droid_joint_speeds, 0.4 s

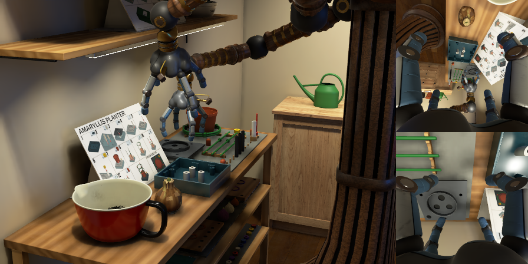R joints 9 64 -89 84 62 -87 22, 638 131 137, 3 1 -100, 60 80 2, 145, tips 0 -83 179, 82 0 179, 0 82 179, -82 0 179. L joints 107 119 -110 119 136 -54 -129, 405 560 399, 13 -37 -92, 46 85 -28, 195, tips 0 110 179, 110 0 179, 0 -110 179, -110 0 179. Torso joints 494. Base. Camera -483 1939 775, 48 -83 -29, -86 -50 0

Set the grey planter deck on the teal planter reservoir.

[0.10, 0.04, 0.04, -0.42, 0.12, 0.12, -0.48, 0.26, 0.000, 0.000, 0.000, 0.000, 0.000, 0.000, 0.000, 0.000, 0.000, 0.000, 0.000, 0.000, 0.00, 0.00, 0.00, 0.00, 0.00, 0.00, 0.00, 0.00, 0.000, 0.000, 0.000, 0.000, 0.000, 0.000, 0.000, 0.000, 0.000, 0.000, 0.000, 0.000, -0.001, 0.000, 0.000, 0.000]
